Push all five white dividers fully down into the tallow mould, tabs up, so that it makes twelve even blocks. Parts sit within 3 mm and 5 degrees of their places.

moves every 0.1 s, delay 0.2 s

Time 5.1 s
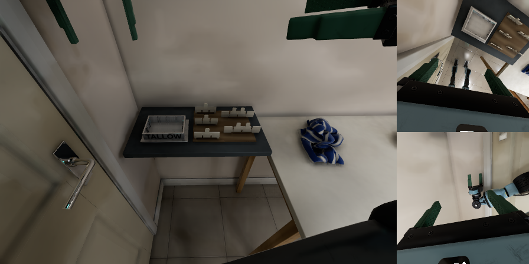C544 R536507316418518555446510416110e645529257 L452524347500600499597501523110e441502278

hold
B503497502
B511491506
B521483511
B530475515
B535471518
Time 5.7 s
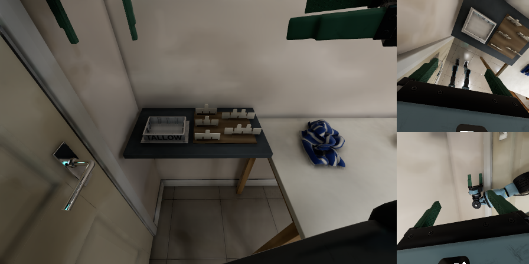C543 R536506316418518555446511417110e645529258 L452524347500600500597500523110e441502279

B535472518
B530476516
B521483511
B510492506
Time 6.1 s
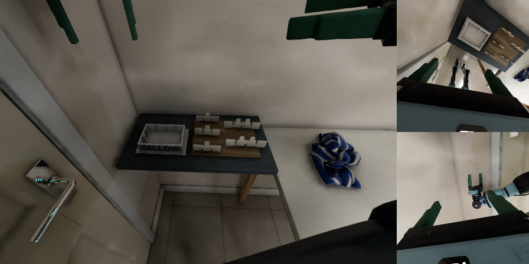C544 R536507316418518555446510416110e644529256 L452524347500600499597501523110e440502277

hold
hold
hold
hold
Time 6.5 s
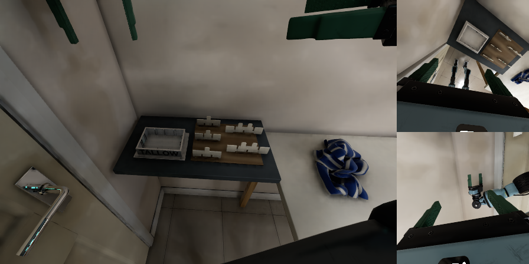C544 R536506316418518555446511416110e645529257 L452524347500600499597501523110e441502278

hold
hold
hold
R501504503496499503500
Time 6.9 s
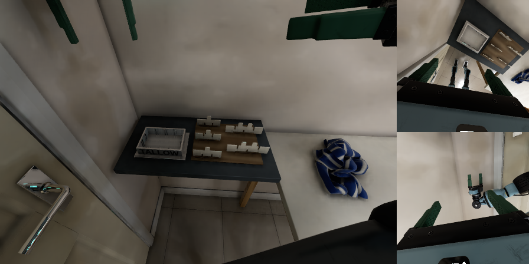C544 R536507316418518555446510416110e645529256 L452524347500600499597501523110e441502278

R504510508490499507500
R508517513484498513500
R510523517479497517496
R511530519474497523500
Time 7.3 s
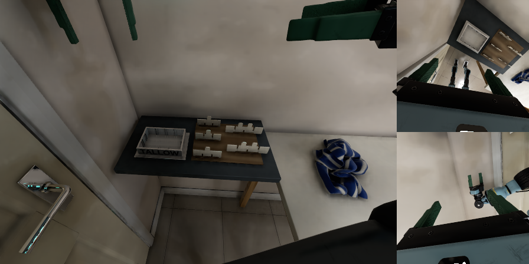C544 R538510319416516551447494415110e645536258 L452524347500600499597500523110e441502278

R512533521470497527495
R511535521468498530500
R510533520469499532492
R508532519470501533500
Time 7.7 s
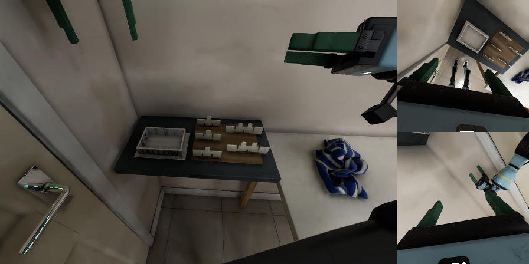C544 R543524328410501543464441427101e644560260 L452524347500600499597501523110e441502278

R506530520471502533490
R504528522472504533500
R501528524472506533488
R498530525471507533500
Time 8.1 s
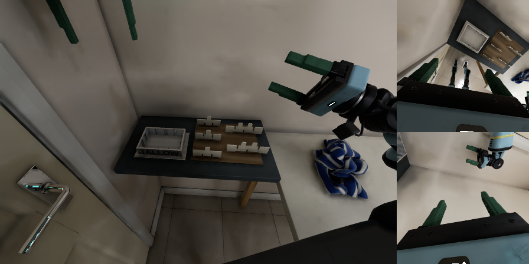C544 R546538337417477550503407462083e638581256 L452524347500600499597501523110e441502278

R494531526469508532488
R490534528468509530500e494499519
R487538529467511528488e486506526
R482545529465513525500e478513531
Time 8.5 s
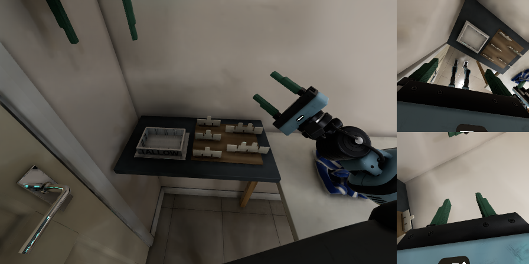C544 R544551349437468571547412502059e634585259 L452524347500600499597501523110e441502278

R478549527464514521494e469519534
R476551526463516519500
R475551524462518517500
R474548521463520516500
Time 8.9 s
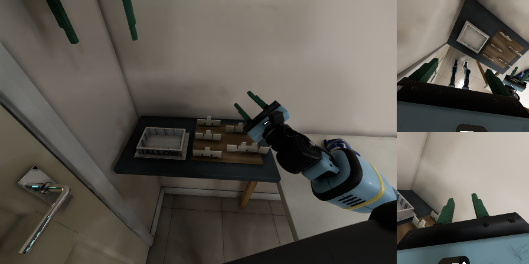C544 R535571361462494592577442528041e620594273 L452524347500600499597501523110e441502278

R475544517465523515500e426526530
R475538513468526515500e421519527
R475531509471526515500e422511522
R476525503476523513500e431505515
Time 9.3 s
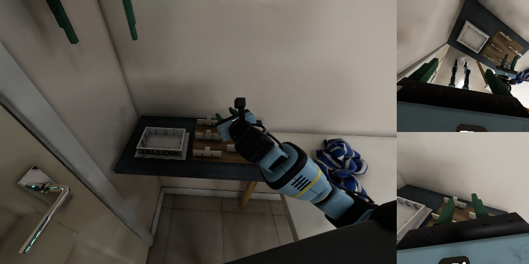C544 R522592369491542590597482518041e590605285 L452524347500600499597501523110e441502278

R479518499481519511500e445499510
R484512497487514508500
R489508497491509505500
R494506498495505503500
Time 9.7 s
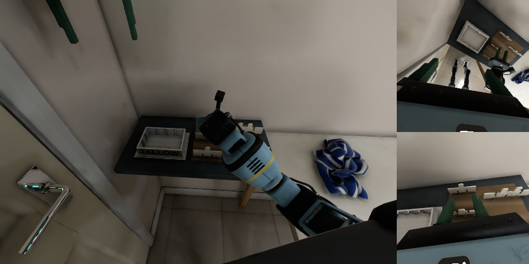C544 R514599369504562578600497497041e566606290 L452524347500600499597501523110e441502278

R497503499497502502500
R499501499
R499500500
hold
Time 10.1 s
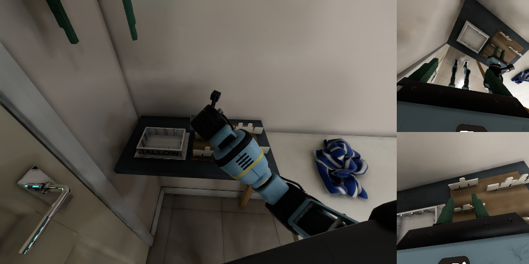C544 R512601368505567574600500493041e562606290 L452524347500600499597501523110e441502278

hold
hold
R502508500500501500500
R503517499500501500489
R502523499
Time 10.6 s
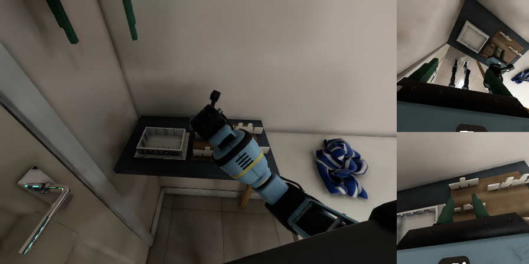C544 R512602368505567574600500492041e562606290 L452524347500600499597501523110e441502278

R501522500500500500494
R500516500
R500509500500500500473
hold
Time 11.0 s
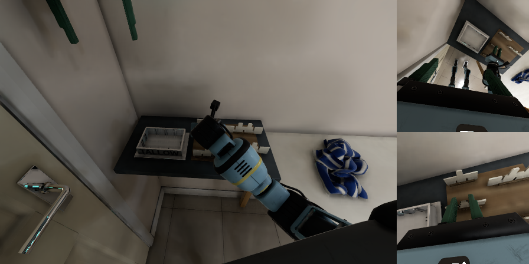C544 R512611368506567574600500492027e564609286 L452524347500600499597501523110e441502278

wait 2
R501501500
R501495500
R500487500
R494476500500495500500
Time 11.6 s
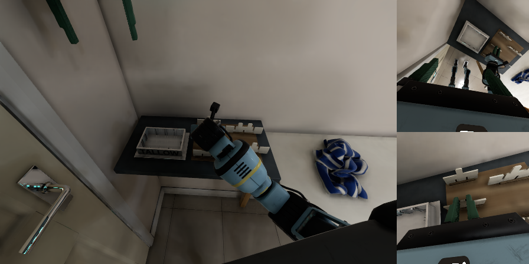C544 R512611368506567574600500492017e564610286 L452524347500600499597501523110e441502278

R488471499499490500500
R481474497499483500500e503489512
R475480496500476500500
R472487496500473500500
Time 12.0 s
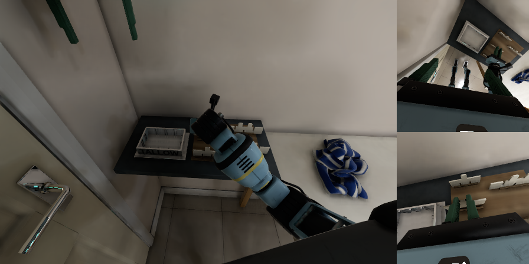C544 R509601368498568574600500502017e563606291 L452524347500600499597501523110e441502278

R471492496499473500500
R471496496499473499500
R472498496500473499500
R472500496500473500500
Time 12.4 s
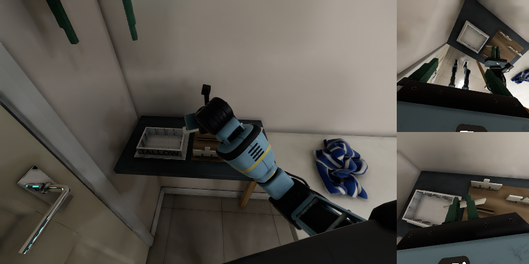C544 R495595366467568566589500545017e565603294 L452524347500600499597501523110e441502278

R472500495499473500500
R472500495499473500500
R472502495499473500500
R472502495500473500500
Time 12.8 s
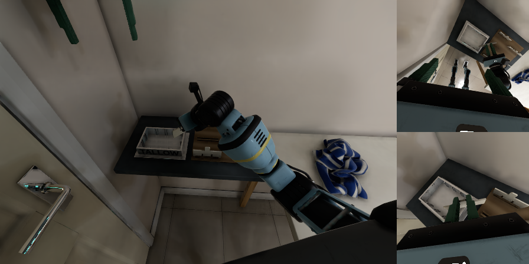C544 R484595364446567550568500573017e566599298 L452524347500600499597501523110e441502278

R473502494500473500500
R475503494500475499500
R477504495500477499500
R481504497500481500500
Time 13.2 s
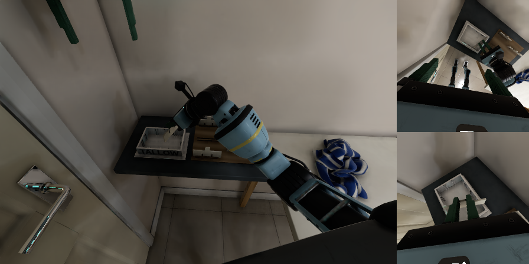C544 R471596362430567523531500595017e561593302 L452524347500600499597501523110e441502278

R487504498499486500500
R492504498500491500500
R496504499500495500500
R498503500
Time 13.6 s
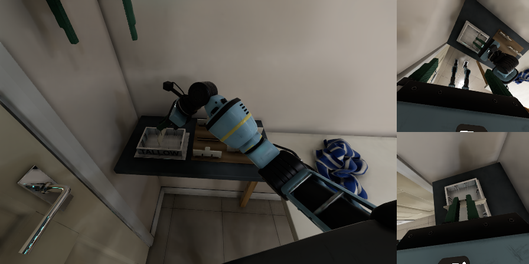C544 R465597360426567507510500599017e556588305 L452524347500600499597501523110e441502278

R499501500
hold
hold
hold
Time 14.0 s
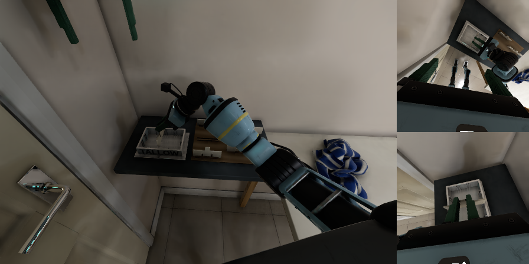C544 R464598360426567505507500600017e555588305 L452524347500600499597501523110e441502278

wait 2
R501502501500500501500
R501504501500500502500
R501506501500500502500
R500508500500500502500
R500510500
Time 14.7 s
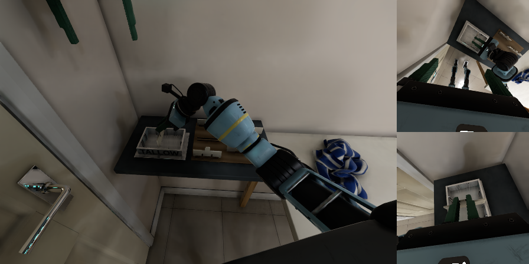C544 R464599361425566505507500600017e555589304 L452524347500600499597501523110e441502278

R500512500
R499512500
R499514499
R500512500
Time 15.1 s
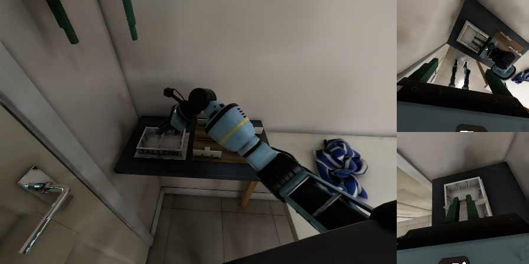C544 R464604361424565505507500600017e556591303 L452524347500600499597501523110e441502278

R500510500
R499507500
R499506500
hold
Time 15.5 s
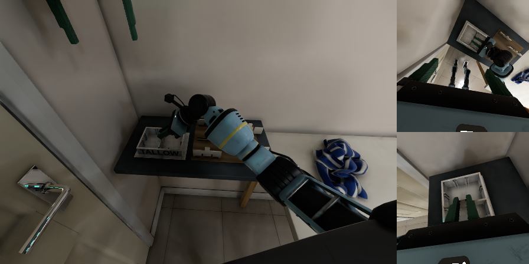C544 R464609361424565506508500600017e555593302 L452524347500600499597501523110e441502278

hold
R500502500500499500512
hold
hold
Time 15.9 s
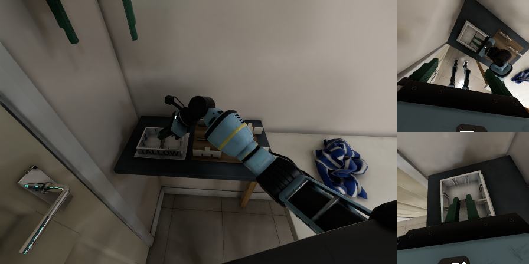C544 R464610361424565505508500600017e555593302 L452524347500600499597501523110e441502278

hold
R500498500
R500492500
R501486500
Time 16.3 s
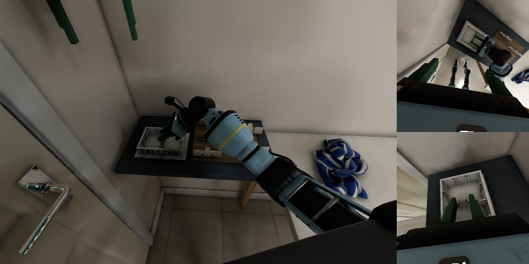C544 R464610361424565505507500600029e555593302 L452524347500600499597501523110e441502278

R508484499
R518486498
R532491496500501499500
R543496494
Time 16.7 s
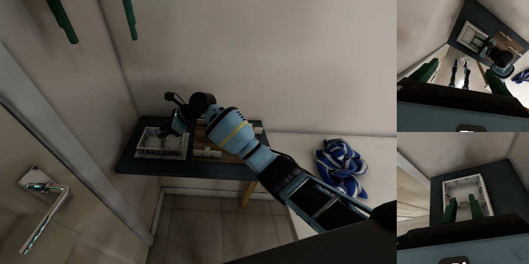C544 R467604360424565505507500600029e559592303 L452524347500600499597500523110e441502278

R550499493499500499500
R552499493499499499497
R552499493
R552501493500499499500
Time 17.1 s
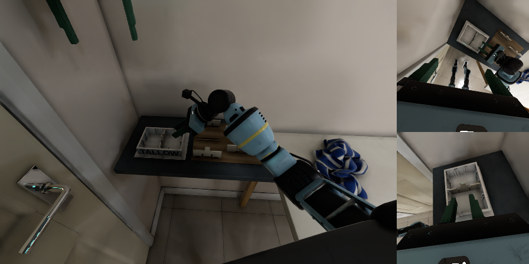C544 R485602358425566506508500600029e574596300 L452524347500600499597500523110e441502278

R552501494
R552500494499500499500
R552500494499500499500
R552500494
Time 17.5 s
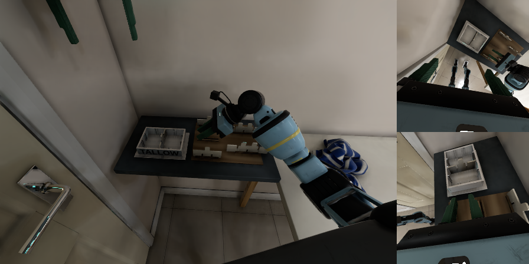C544 R508602355426567506507499600026e591597294 L452524347500600499597500523110e441502278

R552501493500500499500
R552501493
R549501494499499499500
R546502495
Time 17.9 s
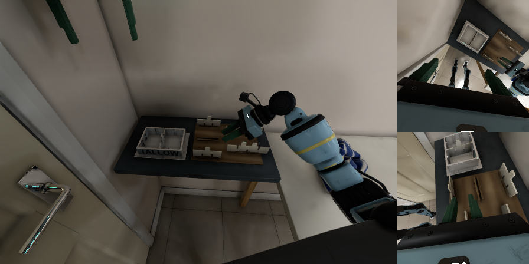C544 R531602352427568506508499600026e607596286 L452524347500600499597500523110e441502278

R537503496499500499500
R528503496
R517503498
R510503499
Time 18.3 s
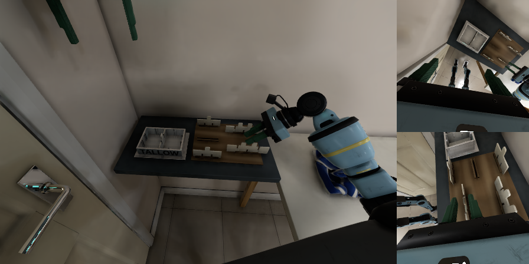C544 R549603350427569505507500600026e616593280 L452524347500600499597500523110e441502278

R504503499
R501502500
R500501500
hold
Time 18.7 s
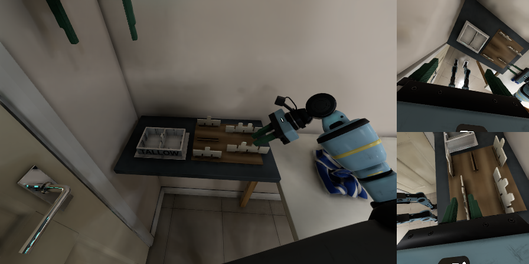C544 R553604349428569505507500600026e617593279 L452524347500600499597500523110e441502278

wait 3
R501503501501500500497
R501507501501501501492
R501510500
R501510500500501501496
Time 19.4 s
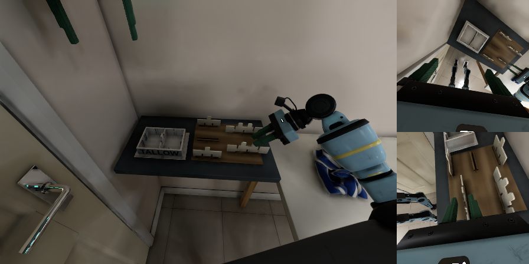C544 R553605350428569506507499600018e617593278 L452524347500600499597501523110e441502278

R501509501
R500507501500500501500
R500504500
hold
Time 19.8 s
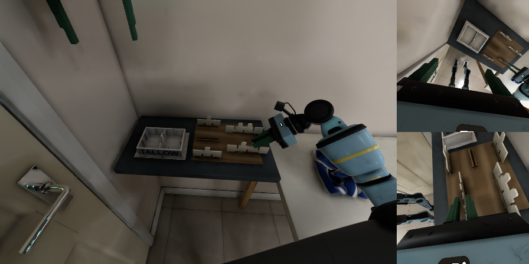C544 R553609350427568507509499600014e617595276 L452524347500600499597501523110e441502278

hold
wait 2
R500501500500500500486
hold
hold
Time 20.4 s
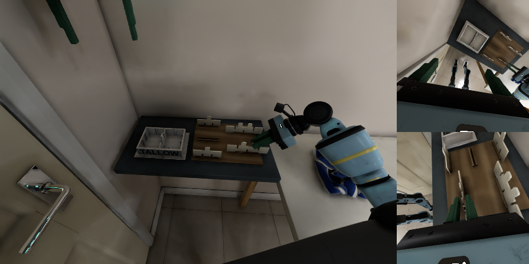C544 R553610350426567507509499600007e617595276 L452524347500600499597501523110e441502278

hold
R500499500
R500493500
R499485500
R494476501
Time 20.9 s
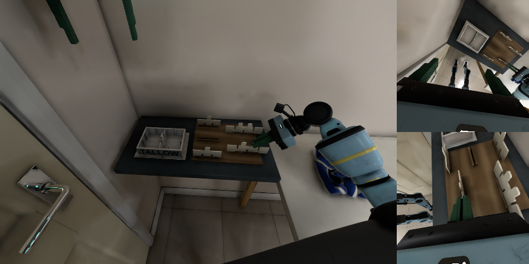C544 R553610350426567507509499600003e617595276 L452524347500600499597501523110e441502278

R486471503
R473473505
R460479507
R453486508
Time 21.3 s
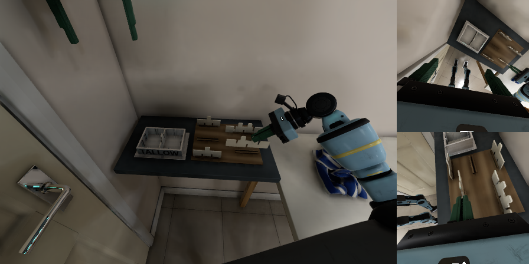C544 R549599351426567507508499600003e614592282 L452524347500600499597501523110e441502278

R450492509
R450497509
R450499509
R450500509
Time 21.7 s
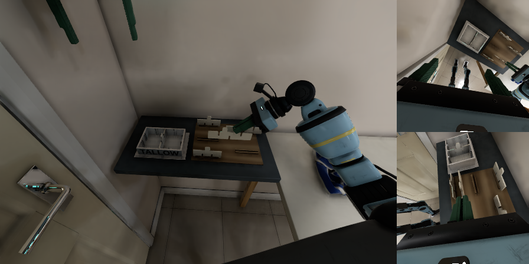C544 R529594354426567506508500600003e601592293 L452524347500600499597501523110e441502278

R449500509
R449500509
R449500509
R450500509
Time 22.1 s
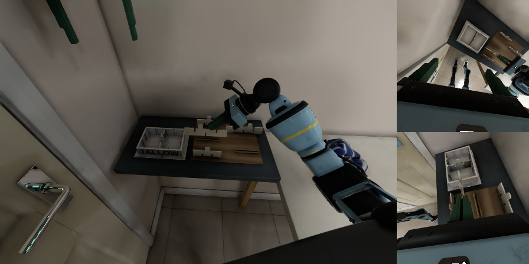C544 R504594359426567505508501600003e585592300 L452524347500600499597501523110e441502278

R451500508
R453500508
R457500508501499500500
R465501507
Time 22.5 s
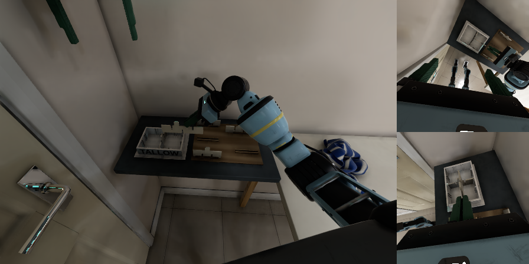C544 R485594362426567505508501600003e569588305 L452524347500600499597501523110e441502278

R474501505500500500500
R484502503
R491501502
R496501501
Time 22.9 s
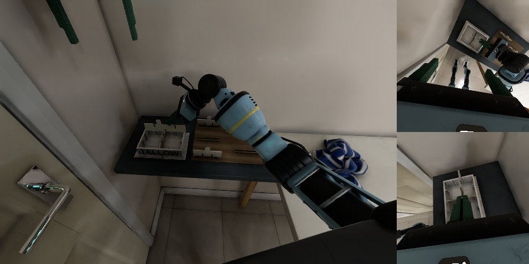C544 R471595364426567504507501600003e559584307 L452524347500600499597501523110e441502278

R498500500
hold
hold
hold
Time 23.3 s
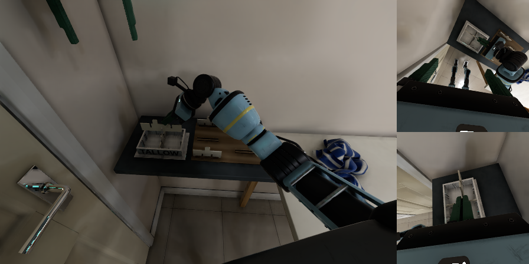C544 R469595364426567504507501600003e558584307 L452524347500600499597501523110e441502278

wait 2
R500505500
R500511500
R500513500499501501500
R500511500
R500509501
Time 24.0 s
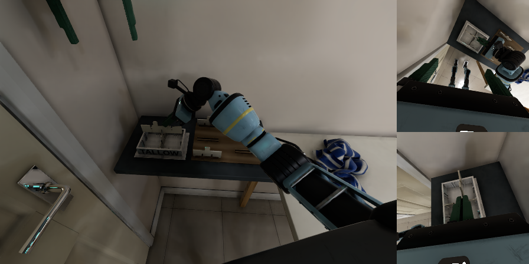C544 R469599364426567504507501600003e558586306 L452524347500600499597501523110e441502278

R500509500
R500510500
R500513499
R499516499
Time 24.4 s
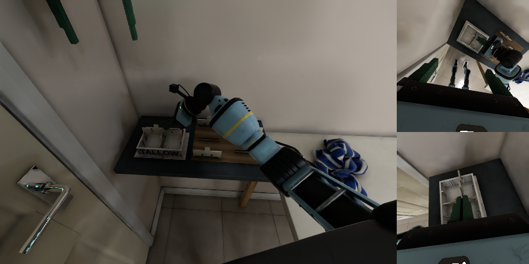C544 R469602365425566505508501600003e558588305 L452524347500600499597501523110e441502278

R497517500
R496516500
R495514499500500498500
R496516499
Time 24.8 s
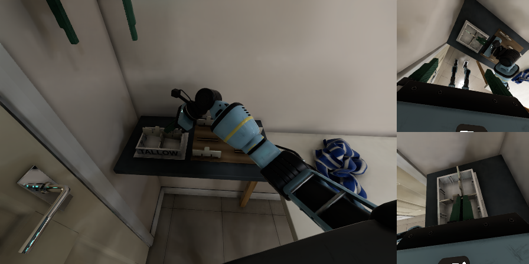C544 R470606365424565505507501600003e558589305 L452524347500600499597501523110e440502278

R495517499
R495518500
hold
hold
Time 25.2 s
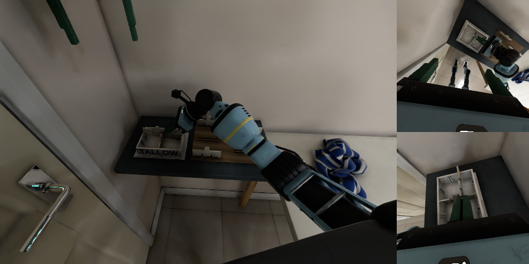C544 R470606366424565505507500600003e558590305 L452524347500600499597501523110e440502279

hold
R497512499499500498500
R498506499
R499500500499500497500
R499494500500500494500
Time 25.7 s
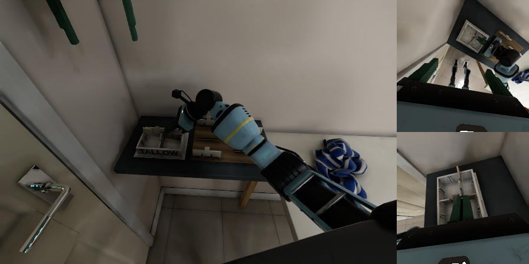C544 R470606365424565505507501600003e559590304 L452524347500600499597501523110e440502278

R498490501500501492500
R498488501499501492500
R499490501499500492500
R500492501499500493500
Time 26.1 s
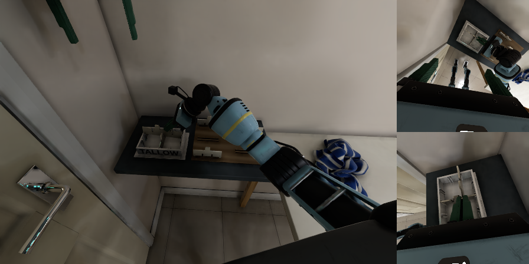C544 R470603365430572505508501600003e557585307 L452524347500600499597501523110e441502278

R500495500499500495500
R500497500500500497500
R500498500
R499499500500500499500
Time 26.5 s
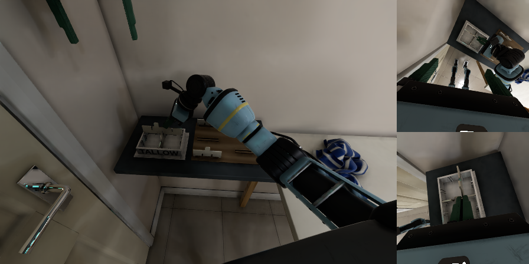C544 R469600365437577504508501600003e554581309 L452524347500600499597501523110e441502278

hold
R500500500
hold
hold
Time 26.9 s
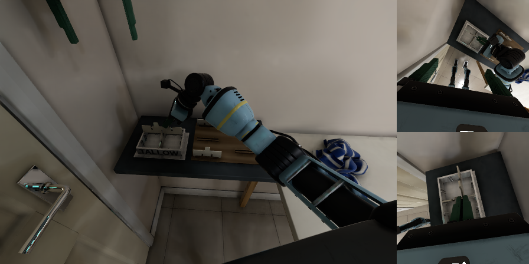C544 R469600365437578504508501600003e554580309 L452524347500600499597501523110e441502278

hold
R500501500
R500503499499499500500
R500505499
R499506499
R500506500
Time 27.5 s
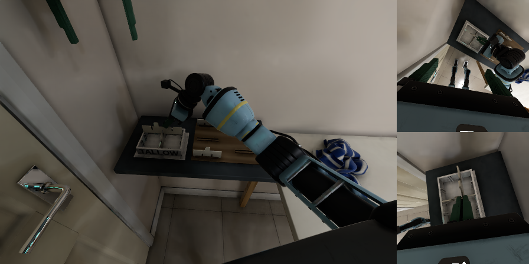C544 R469601365437578503507502600003e554580309 L452524347500600499597501523110e441502278

R500506500
R500506500
R500506500
R500506500
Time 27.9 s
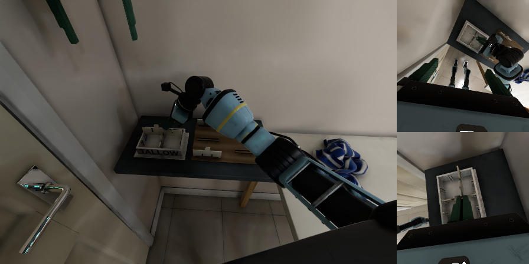C544 R469603365437578503507502600003e554581308 L452524347500600499597501523110e441502278

R500506500500499501500
R500506500
R500506500500500500500
R500506500
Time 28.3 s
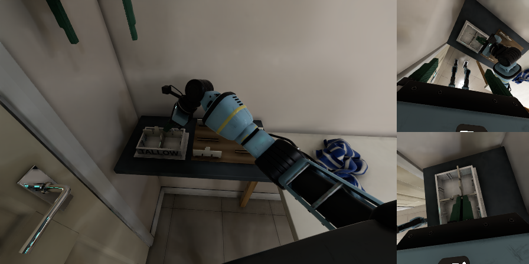C544 R469606365436577502506502600003e554582308 L452524347500600499597501523110e441502278

R500506500
R500506500
R500506500
R500506500
